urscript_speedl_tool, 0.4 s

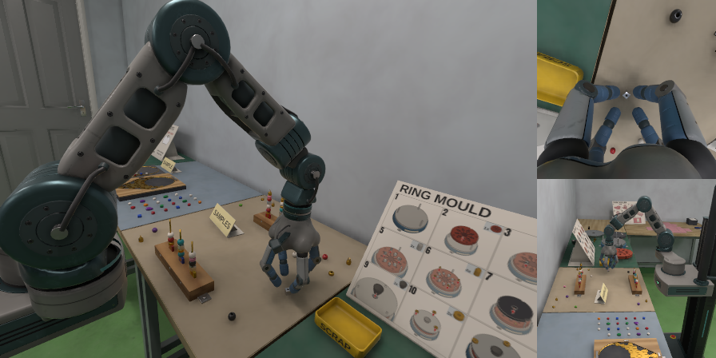R 74 396 496, 0 100 0, -31 0 95, 37, tips 0 -28 157, 28 0 158, 0 28 157, -28 0 158. Base. Camera 442, 2 31 95, 100 -7 0

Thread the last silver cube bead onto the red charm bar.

speedl(in_tool([0.000, 0.003, 0.035, 0.00, 0.00, 0.04]), a=5)
rq_move(196)
set_thumb([0.000, 0.000, 0.000])
set_index([0.000, 0.000, 0.000])
set_middle([0.000, 0.000, 0.000])
set_ring([0.000, 0.000, 0.000])
set_base([0.000, 0.000, 0.000])
